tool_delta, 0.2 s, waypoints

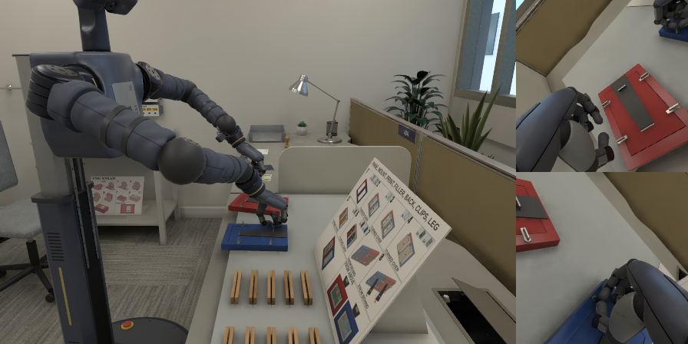R 41 489 1032, 0 100 0, 96 0 27, 0, tips 18 37 106, 19 54 109, 6 43 74, -10 40 66, -21 39 60. L -25 423 1308, 0 100 0, -95 0 31, 6, tips 18 -32 106, 18 -62 108, 6 -44 74, -10 -40 66, -22 -39 60. Base. Camera 541, 0 29 96, 100 1 0

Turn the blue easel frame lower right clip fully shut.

R500500500500499501500t500504500i500499500m500500500r500501499l500500500 L500500500t500500500i500500500m500501500r500500500l501500500 B500500500
